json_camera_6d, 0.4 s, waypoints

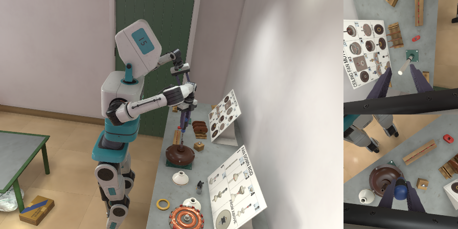R 77 67 1588, -11 87 48, 72 -26 64, 29. L 99 -201 1846, 29 78 55, -96 23 17, 55. Base. Camera 1024, 11 -87 -48
{"right": {"position": [0.077, 0.067, 1.588], "rotation": [-0.686, -0.418, 0.596, 0.720, -0.264, 0.642], "gripper": 0.029}, "left": {"position": [0.099, -0.201, 1.846], "rotation": [-0.001, 0.577, -0.817, -0.958, 0.233, 0.166], "gripper": 0.055}, "base": [0.000, 0.000, 0.000]}

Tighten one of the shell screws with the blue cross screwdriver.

{"right": {"position": [0.076, 0.072, 1.592], "rotation": [0.132, -0.462, 0.877, 0.984, 0.165, -0.062], "gripper": 0.000}, "left": {"position": [0.100, -0.201, 1.846], "rotation": [-0.001, 0.577, -0.817, -0.958, 0.233, 0.166], "gripper": 0.055}, "base": [0.000, 0.000, 0.000]}
